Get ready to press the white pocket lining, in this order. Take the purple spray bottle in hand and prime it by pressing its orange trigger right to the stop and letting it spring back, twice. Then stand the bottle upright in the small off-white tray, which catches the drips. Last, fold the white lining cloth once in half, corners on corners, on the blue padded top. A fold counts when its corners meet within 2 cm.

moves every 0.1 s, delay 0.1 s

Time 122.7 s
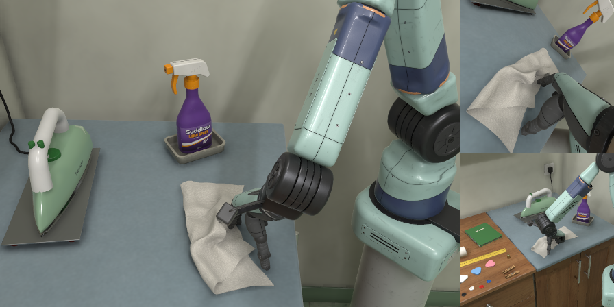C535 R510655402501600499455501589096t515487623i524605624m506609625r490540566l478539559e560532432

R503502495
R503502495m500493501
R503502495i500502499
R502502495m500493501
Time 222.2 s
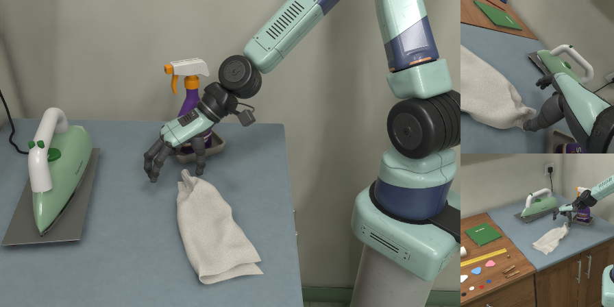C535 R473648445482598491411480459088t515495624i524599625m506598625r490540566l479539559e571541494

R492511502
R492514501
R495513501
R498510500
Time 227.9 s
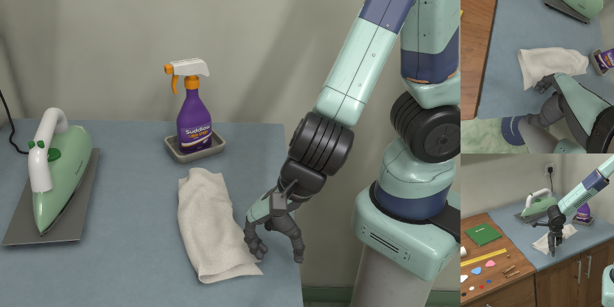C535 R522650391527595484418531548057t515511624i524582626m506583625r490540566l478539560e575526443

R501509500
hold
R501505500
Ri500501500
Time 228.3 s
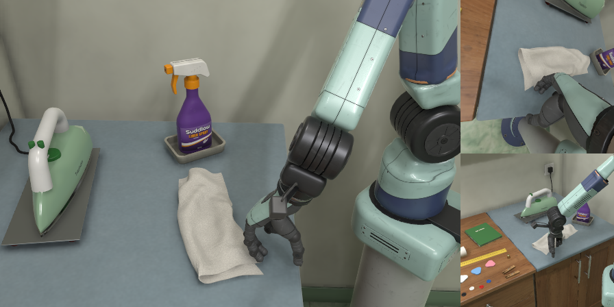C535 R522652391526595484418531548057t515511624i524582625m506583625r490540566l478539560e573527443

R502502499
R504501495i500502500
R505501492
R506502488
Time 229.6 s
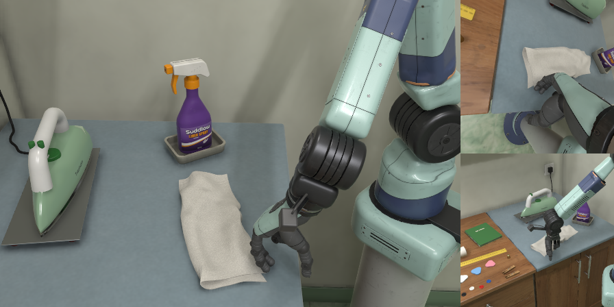C535 R525652385526595484418531549058t515511624i523583626m506583625r490540566l478539560e571527441

R494490503
R487492506
R485499507i499500500
R487506506
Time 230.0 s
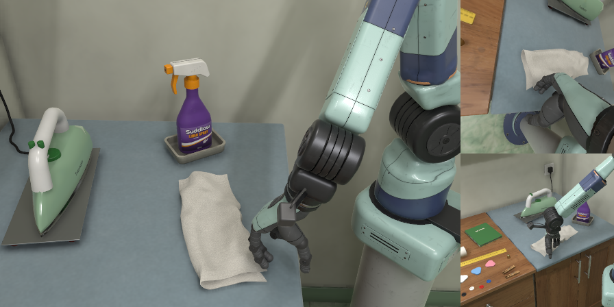C535 R523649386526595484418531549057t515511624i524583626m506583625r490540566l478539560e573527442

hold
hold
hold
R500501500
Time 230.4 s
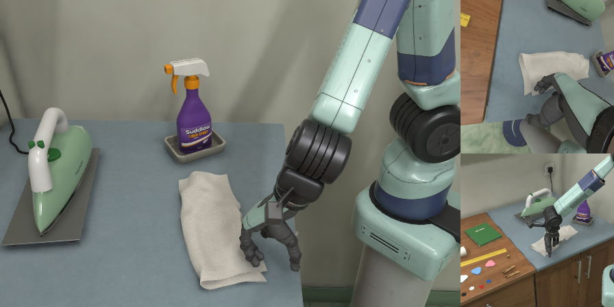C535 R520651387526595484418531549057t515511624i523583626m506583625r490540566l478539560e571527442

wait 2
R496499501
R491499502
R490501503
R493503502
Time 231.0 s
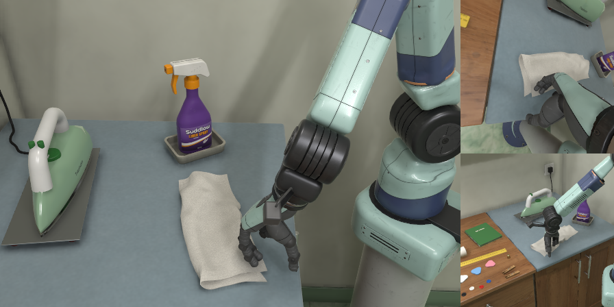C535 R519651388526595484418531549057t515511624i523583626m506583625r490540566l478539560e570528442

R497504499
R499502496
R500501491
R500500488
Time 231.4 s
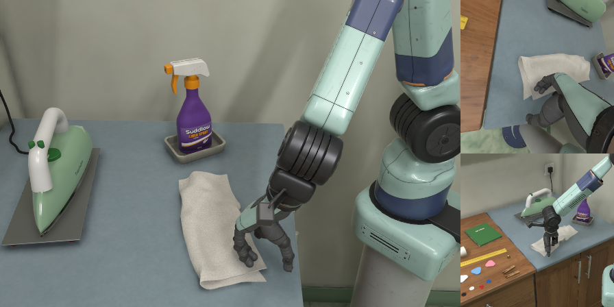C535 R518651387526595484418531549057t515511624i523582626m506583625r490540566l478539560e568528441

R501501485i501501499
R501501484
R501501488
hold
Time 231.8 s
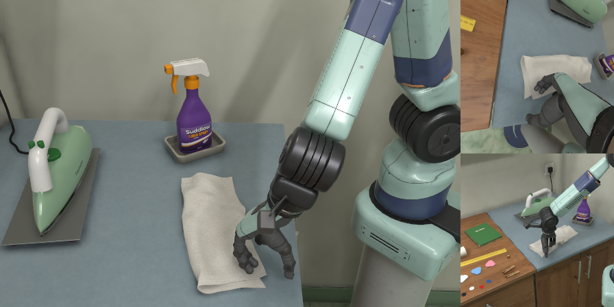C535 R518652383526595484418530549057t515511624i524583625m506583625r490540566l478539560e565529439

hold
hold
R500500500i501500501
hold
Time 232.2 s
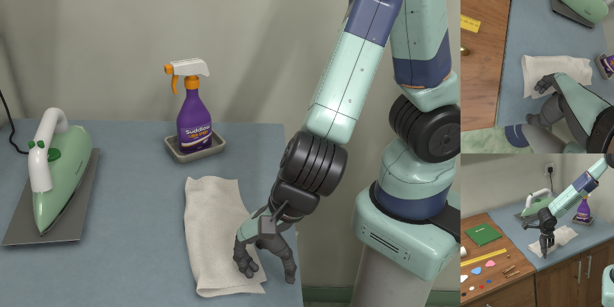C535 R518652382526595484418530549057t515511624i524583625m506583625r490540566l478539560e565529439

R500495500t500512500i500487501m500488500
R500487500i500488500
R499482500501503501500t500511500i499489500m500489500
R499482499503509502500t500504499i499497499m500498499r500500499l500500499
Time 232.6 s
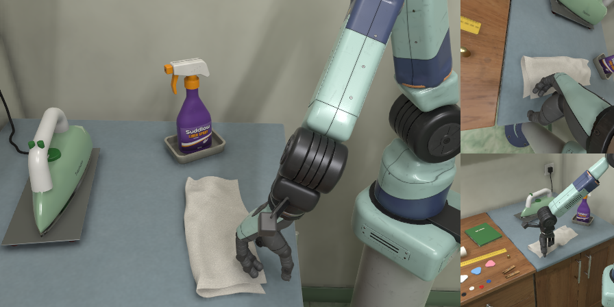C535 R518648382526595484419530549035t515521625i524572626m506572625r490540566l478539560e568529440

R499488497506515504500t500502500i500498500m500498500r500500499
R499495496507518505500t500505499i500496499m500497499
R498499496508520506500t500501500i500499500m500499500r500500501l501500500
R498502497508521506500t500506499i500497499m500497499r500500499
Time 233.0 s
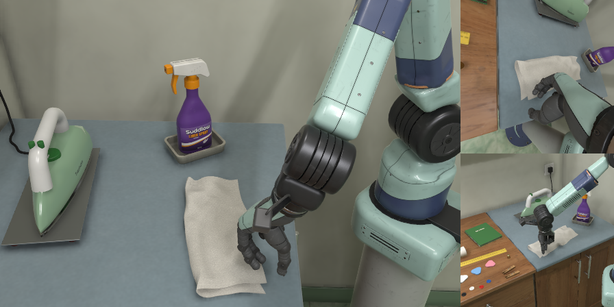C535 R517646381518597486428523565028t515525624i524568625m506569625r490540566l478539559e566529437

R498502496508521506500t500498501i500502501m500501501r500500501
R498503497508521506500
R498503496508521506500
R498503496508521506500t500499500
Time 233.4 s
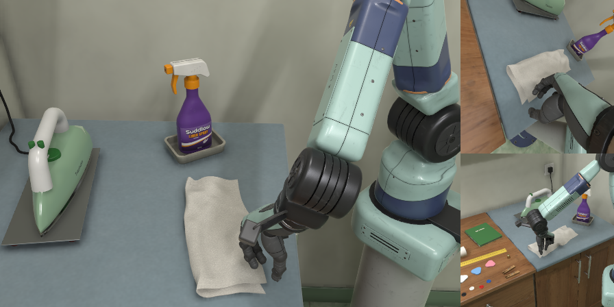C535 R516646380510599491442513580031t515524625i524570626m506570625r490540566l479539559e563531432

R498503496509521505500
R498502496509521505500
R498505496508519505500
R498511497506515504500
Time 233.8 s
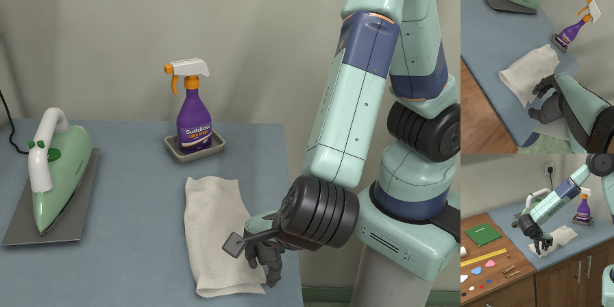C535 R515647379503600499462502592031t515524625i524570626m506570626r490540566l479539559e557535424

R499513498504510503500
hold
hold
hold
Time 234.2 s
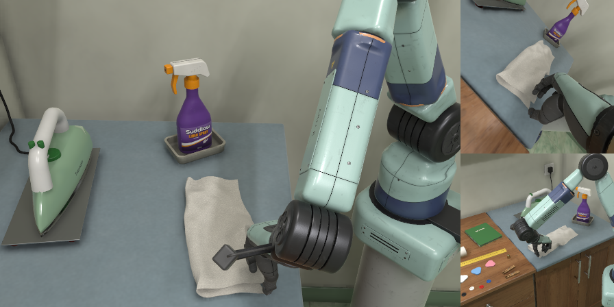C535 R515651379500600504473496596031t515524625i524570626m506570626r490540566l479539559e553539418

hold
Rt501509500i498505500m498503500
Rt500508501i498509501
Rt500508501i498509501
Rt501509500i499509501
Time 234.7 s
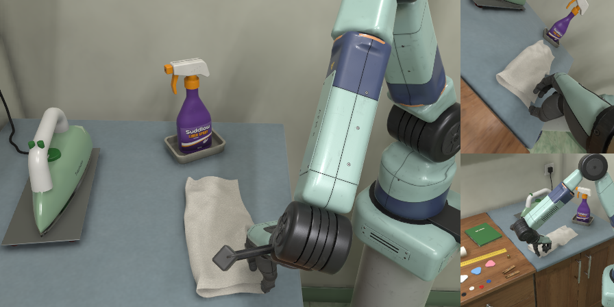C535 R515651379500600504473496596029t515531625i522578627m504573626r490540566l479539559e553539418

Rt501507499i499509500
Ri500509500
Ri500509500
Ri500509499
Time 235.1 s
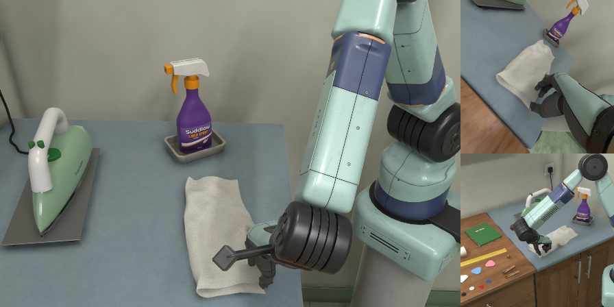C535 R515651379500600503473497596027t516538625i521587627m504573626r490540566l479539559e553539418

Ri500509499
Ri500509498
Ri500509498
Ri501509498
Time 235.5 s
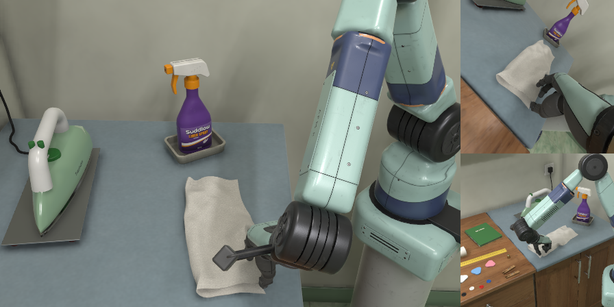C535 R515651379500600503473497596032t516538624i521599626m504573626r490540566l479539559e553539418

Ri501509497
Ri501509497
R500503500499500500500i500508497
R500508500498500500500i500508496
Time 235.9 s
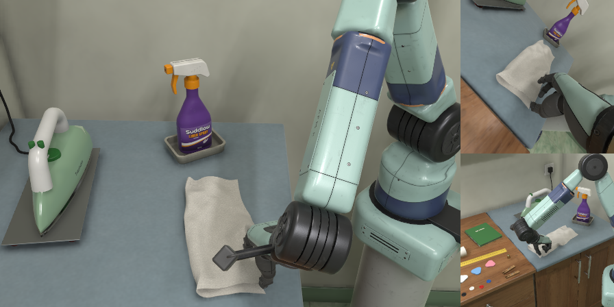C535 R515651379500600503473497596039t516538624i522610622m504573626r490540566l479539559e553539418

R501512501
R501514501
R500512500499500500500
R500509500
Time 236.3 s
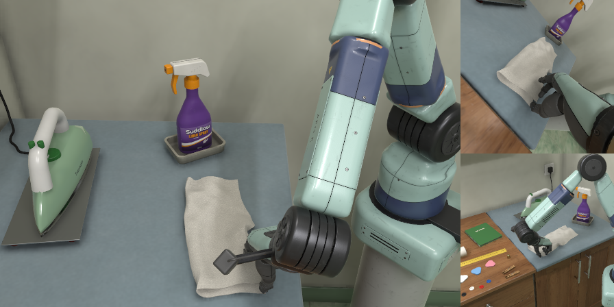C535 R515654379500600502473498596040t516538624i522613621m504573626r490540566l479539559e552540418

hold
R500504501t501500500
R500502501
hold
hold
R500502500
hold
hold
Rm499496501
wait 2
Rm500496501
Rm500496501
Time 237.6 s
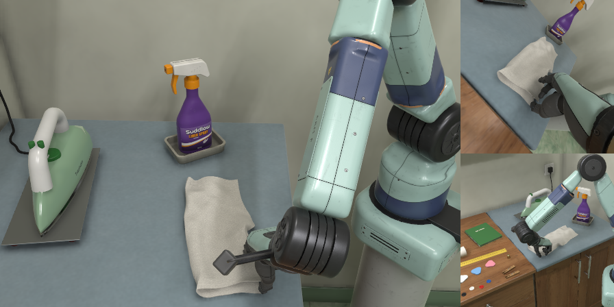C535 R515654379499600502473498596038t517539624i522613621m503570626r490540566l479539559e552540418

Rm500496501
Rm500495501
Rm500495500
R501503499m500495500
Rm500494499
hold
Rm500494500
Rm501495500
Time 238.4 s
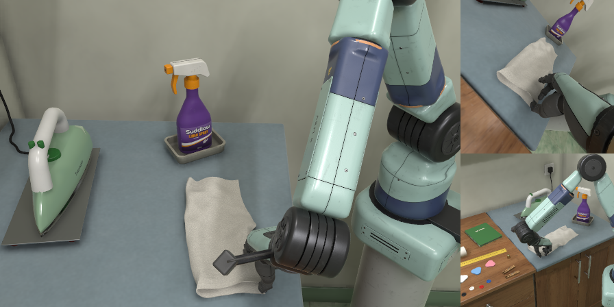C535 R515654379500600502473498596036t517539624i522613621m503566626r490540566l479539559e552540418

Rm501495500
Rm501494499
Rm500494499
Rm500494499
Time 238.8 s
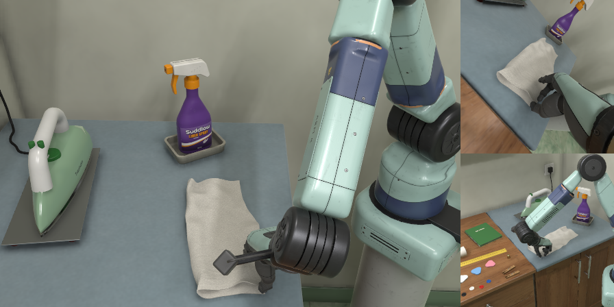C535 R515654379500600502473498596032t517539624i522613621m504560625r490540566l479539559e552540418

Rm500494498
Rm500494498
hold
hold
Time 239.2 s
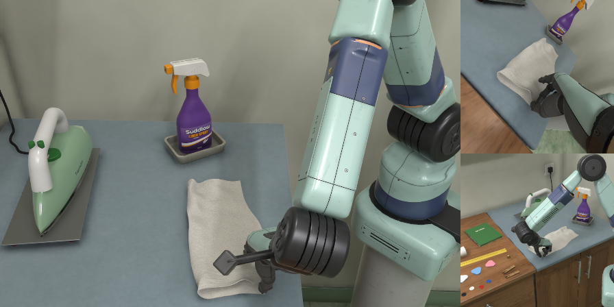C535 R515654379500600501473499596029t517540624i522613621m504555624r490540566l479539559e552540418

hold
R500498500
R500495500
R500488500
R500481500
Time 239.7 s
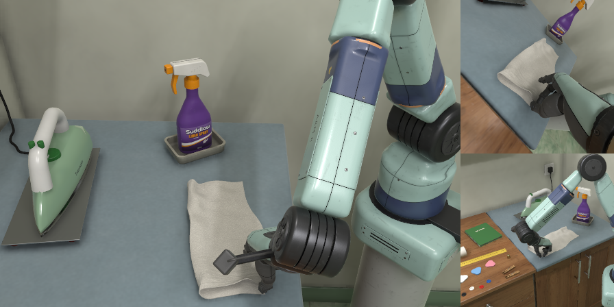C535 R515654379500600501473499596029t517539624i522613621m504553624r490540566l479539559e553539418

R500472500
R500468500
R500474500
Rt500499500
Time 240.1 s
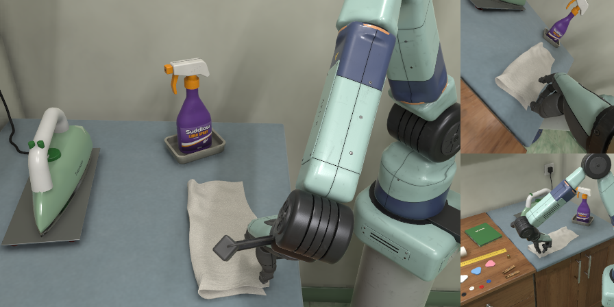C535 R515646379500600501473499596029t517539624i522613621m504552623r490540566l479539559e556537421

hold
hold
hold
R498500505499495499500t499495501i501494502m501506501
